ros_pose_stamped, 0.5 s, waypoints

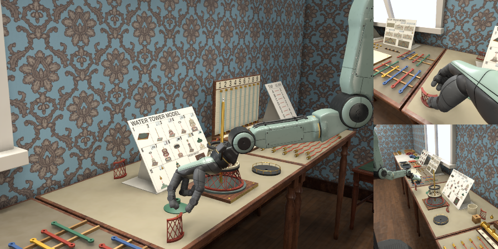R 462 382 859, -5 52 -85, 100 9 0, 29, tips 20 32 149, 31 81 150, 8 80 150, -13 48 80. Base. Camera -189 1255 1348, 57 -79 -22, -81 -59 1
pose: {position: {x: 0.4616, y: 0.3816, z: 0.8592}, orientation: {x: -0.649, y: -0.711, z: -0.183, w: 0.199}}
gripper: {position: 0.0294}
thumb: {thumb_x: 0.0198, thumb_y: 0.0320, thumb_z: 0.1490}
index: {index_x: 0.0308, index_y: 0.0809, index_z: 0.1501}
middle: {middle_x: 0.0083, middle_y: 0.0800, middle_z: 0.1498}
ring: {ring_x: -0.0130, ring_y: 0.0480, ring_z: 0.0796}
base: {forward: 0.0000, left: 0.0000, turn_left: 0.000}

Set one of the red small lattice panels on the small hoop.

pose: {position: {x: 0.4589, y: 0.3921, z: 0.8572}, orientation: {x: -0.647, y: -0.712, z: -0.184, w: 0.201}}
gripper: {position: 0.0185}
thumb: {thumb_x: 0.0198, thumb_y: 0.0377, thumb_z: 0.1475}
index: {index_x: 0.0303, index_y: 0.0773, index_z: 0.1491}
middle: {middle_x: 0.0083, middle_y: 0.0767, middle_z: 0.1493}
ring: {ring_x: -0.0130, ring_y: 0.0485, ring_z: 0.0785}
base: {forward: -0.0001, left: 0.0000, turn_left: 0.000}
